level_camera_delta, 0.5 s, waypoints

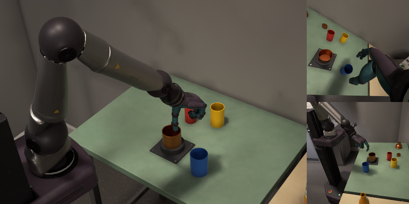R 41 955 1135, -1 100 0, 79 1 61, 78, tips 15 0 124, 24 92 125, 6 94 125, -10 40 66, -21 39 60. Base. Camera 1183, -4 61 79, 100 7 0

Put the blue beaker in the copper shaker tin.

R536595499500516499495t500502500i499499500m500497500r500500500l500500500
